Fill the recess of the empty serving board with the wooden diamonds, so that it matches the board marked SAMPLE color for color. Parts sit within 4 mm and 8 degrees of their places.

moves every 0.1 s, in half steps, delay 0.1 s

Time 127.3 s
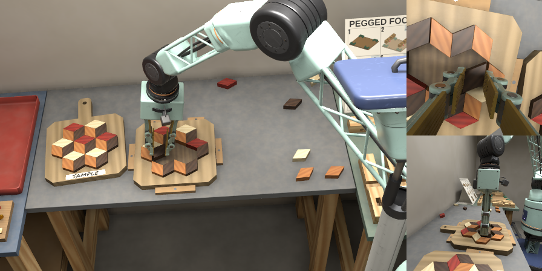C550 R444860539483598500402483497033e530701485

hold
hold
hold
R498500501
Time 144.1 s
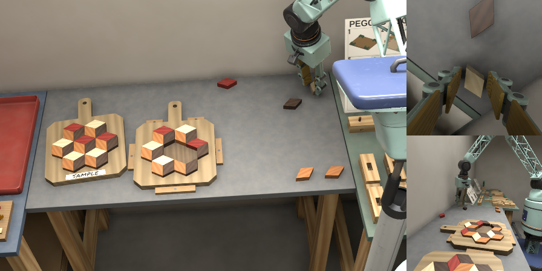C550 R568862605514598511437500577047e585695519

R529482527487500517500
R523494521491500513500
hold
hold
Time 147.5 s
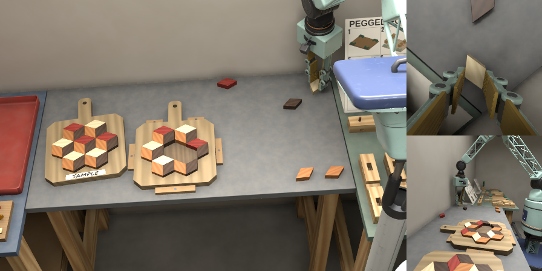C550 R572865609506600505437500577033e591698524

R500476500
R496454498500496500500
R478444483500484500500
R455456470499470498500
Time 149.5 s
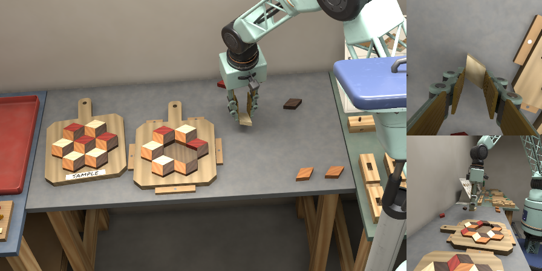C550 R506853565499600509404501471033e561685493

R422500448497462502500
R422500448499462503500
R420502449499462503500
R420500449499462503500
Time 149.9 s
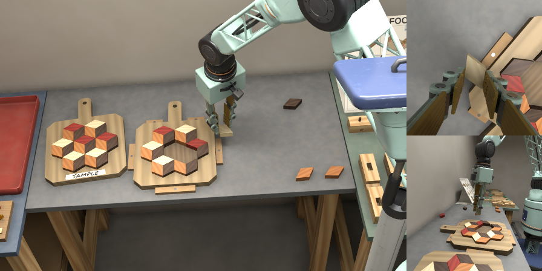C550 R487853552496600508418502442033e550687486

R420500449497462502500
R422502448497462502500
R426508450498462504500
R431512454499462503500
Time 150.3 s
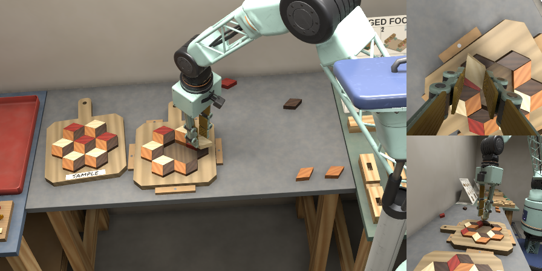C550 R470853540495600505438501421033e542689481

R444514464499468503500
R460512474499478503500
R480506487498490504500
hold
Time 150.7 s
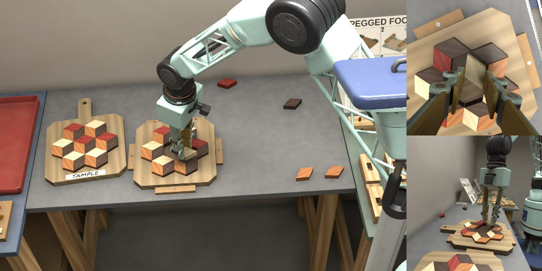C550 R461856534494600505453501412033e537692479

R501500502498500501500
hold
hold
R502508503490500504500
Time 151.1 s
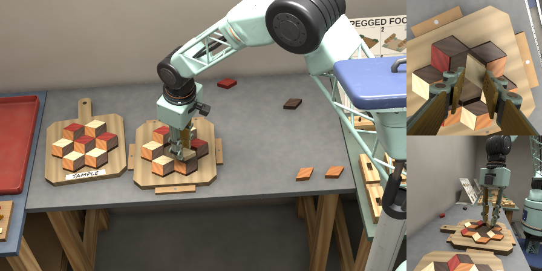C550 R461856534493600504453500412033e536692479

R504516507480500510500
R505522511475500513500
R503522508476500515500
R504518502485500510500
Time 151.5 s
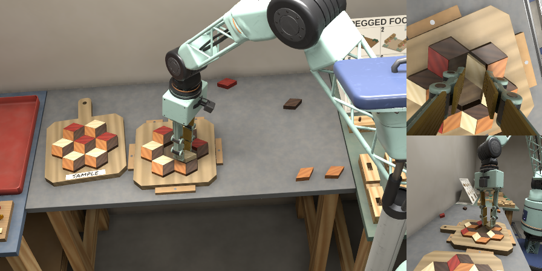C550 R461860536486598489454484413033e538696488

R505512497494500506513
R503504493
hold
hold
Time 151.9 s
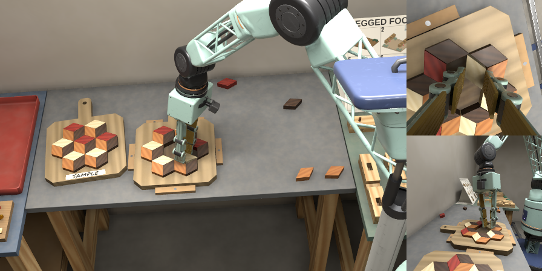C550 R462861535483598487454480413044e539696490

hold
hold
R499500498
R498500489
R498500482
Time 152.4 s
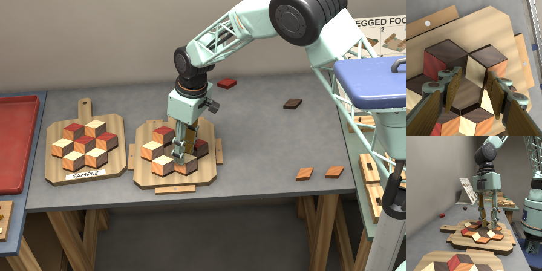C550 R462861535483598487454481413047e539696490

R498498485
hold
hold
R500502500
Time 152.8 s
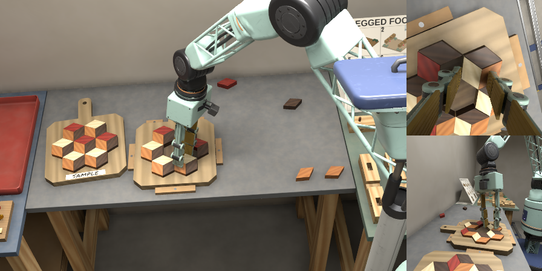C550 R462861533483598487454481413047e539696488

R501500502499500498500
R503498505506502494500
R506492506514502491500
R512478500521502489500
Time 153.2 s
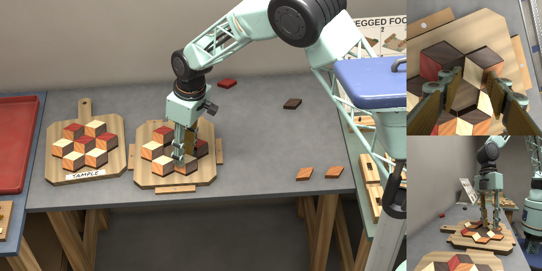C550 R462861533487599491453486413047e538695486

R522466493526500486500
R548468486519492488500
R577482484506484491500
R600494486499480491500
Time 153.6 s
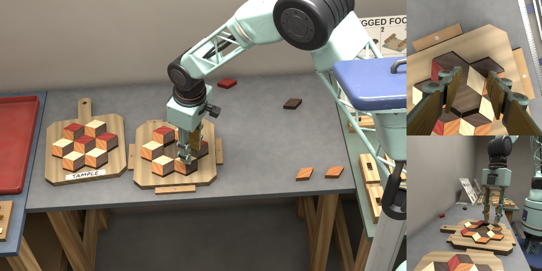C550 R472855531494600503457500410047e543687477

R606496480496480490500
R609500481496480490500
R609498481496480490500
R610500480497480492500
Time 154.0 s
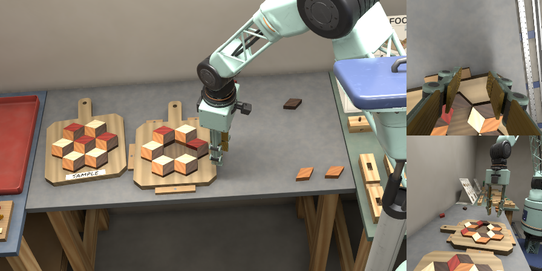C550 R495855527498600501471500404047e554680476

R612498479498480494500
R612498479500480496500
R610500480500480496500
R610502480498480497500
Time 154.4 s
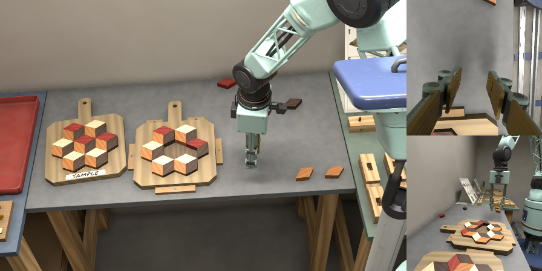C550 R519855523498600501486501401047e566673474

R609504481497480495500
R604508481498480494500
R595518482500480496500
R577522484500484496500
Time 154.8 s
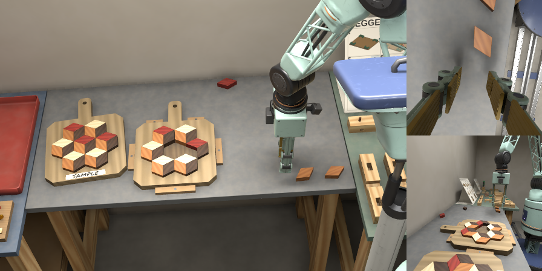C550 R541857519498600500502500400047e577669474

R557522490500488496500
R529512493
R511504498
hold
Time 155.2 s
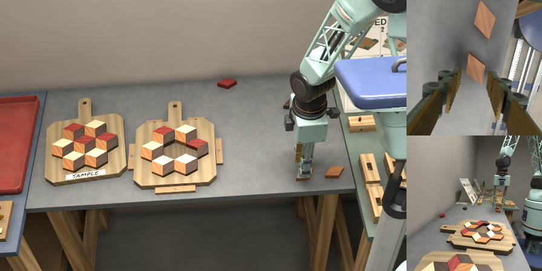C550 R549860518499600500507500400047e580669476

hold
R500516500
R500530500
R498532501
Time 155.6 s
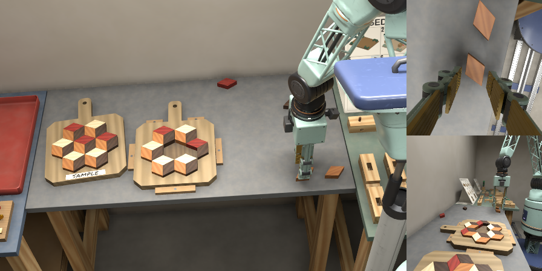C550 R549863518500600500507500400047e577671479

R500518500
R500508500
hold
hold
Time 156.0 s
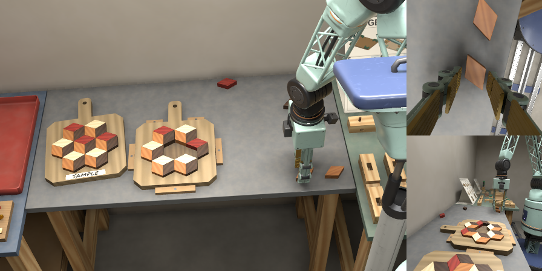C550 R549866518500600500507500400047e576672481

R501500502500500500478
hold
hold
hold
hold
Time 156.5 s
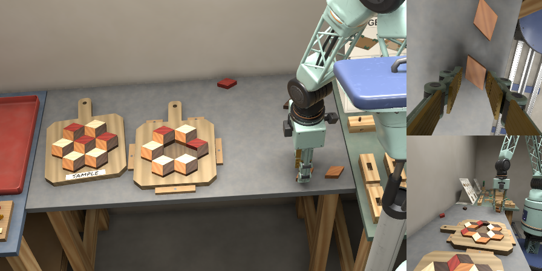C550 R549866518500600500507500400038e576672481

hold
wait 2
R500476500
R496454500500502500500
R479450504500516500500
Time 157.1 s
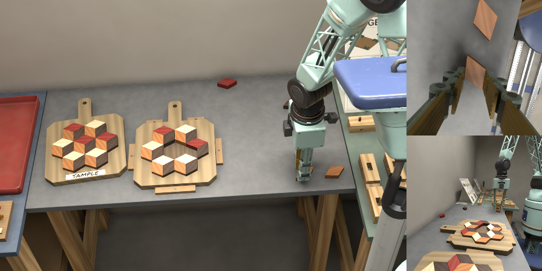C550 R549864518500600500507500400033e577671479

R460464511500530500500
R444472517499536498500
R436476519498536501500
R433488521498536501500
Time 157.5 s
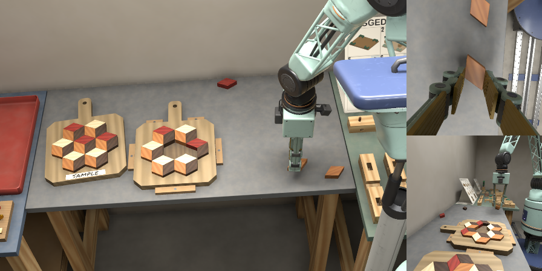C550 R540854520501600500485500401033e576668473

R432496520499536503500
R430500521502536503500
R430500521502538503500
R428502522502536503500
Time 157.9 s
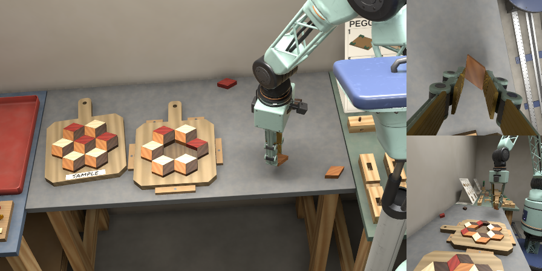C550 R525853525501600500458500409033e568672475

R430502521499536503500
R430498521499536503500
R431500522502536503500
R430500521502536503500
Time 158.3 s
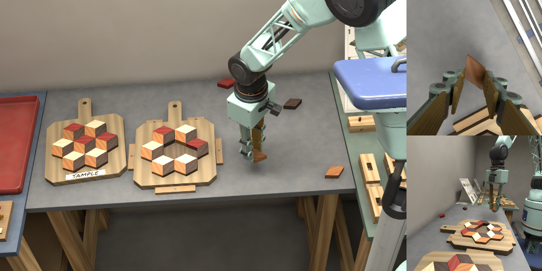C550 R512853529502600499437500422033e562676477

R430502521502536503500
R430500521501536502500
R430500521502536503500
R430500521502536503500
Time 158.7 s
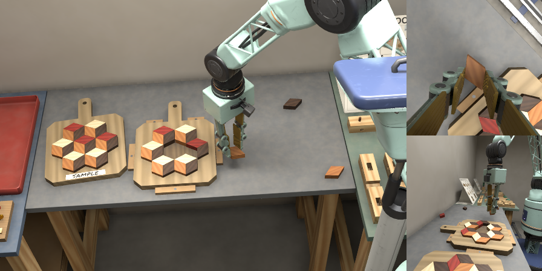C550 R494853533502600500416501445033e551683480

R430502521502536503500
R430504521501536502500
R430506521501536502500
R435510520502536503500
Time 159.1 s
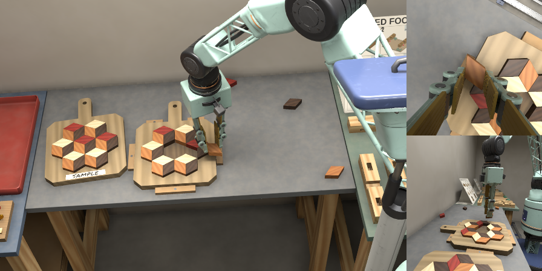C550 R481853537502600500406502467033e545688481

R441512519500534504500
R450512515500528504500
R464510511502520503500
R482506505502512503500
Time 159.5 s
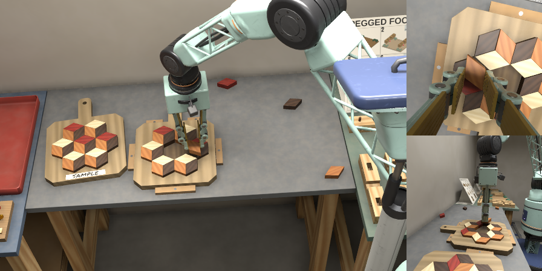C550 R467856541501600499400501493033e536696485

R494502502
hold
hold
R497502502493500485500
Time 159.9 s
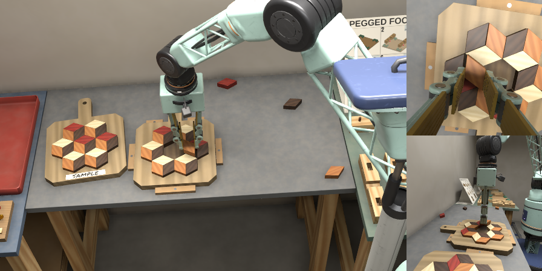C550 R466856542500600500400500497033e536696485

R493504507485500472500
R492508510485500472500
R499510510490500480500
R502514506
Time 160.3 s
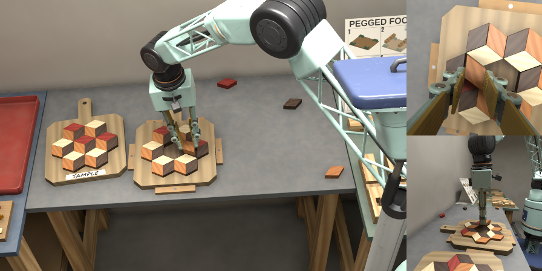C550 R465857543514599492401514497033e529705489

R501522502
R502518496500498500500
R502512496
hold
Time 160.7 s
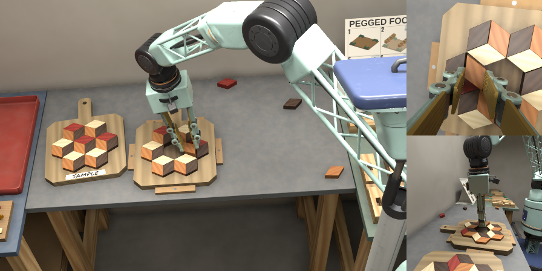C550 R465861543518598490402517496033e525709492

hold
R500500500
hold
R500500500500500500513
hold
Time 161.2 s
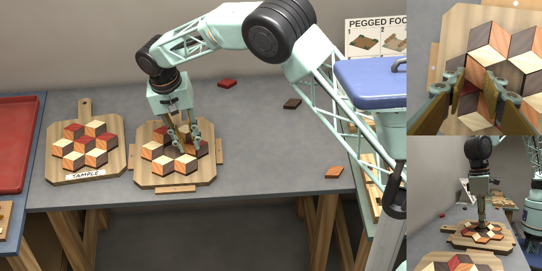C550 R465861543518598491402517496033e525709492

hold
hold
R502500499
R510500496
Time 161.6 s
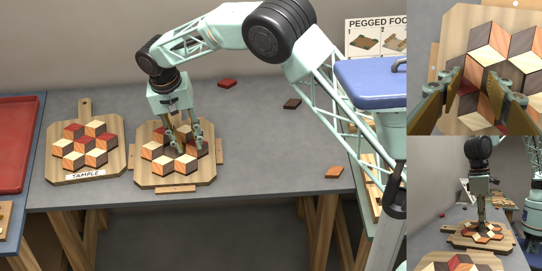C550 R465861543518598490402517496047e526709491

R517500494
hold
hold
R500500500
